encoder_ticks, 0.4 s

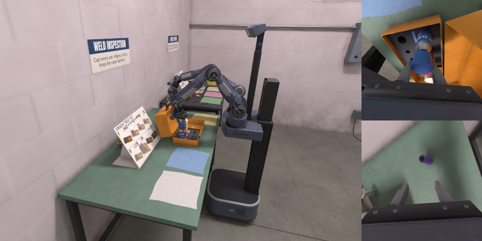R joints -6 62 -32 47 28 56 0, 723 -242 167, 33 21 -92, -30 -90 -32, 62. L joints 6 37 -16 88 11 67 48, 465 275 164, -16 -39 -90, 95 -32 -3, 43. Torso joints 569. Base. Camera 148 1643 804, 21 -89 -40, -97 -24 2
1984,2758,1685,2588,2371,2680,2042,62,2117,2469,1861,3047,2170,2807,2591,43,569,0,0,2048

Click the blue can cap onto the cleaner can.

1976,2777,1691,2609,2334,2556,1916,57,2117,2469,1861,3047,2170,2807,2592,42,569,0,0,2048
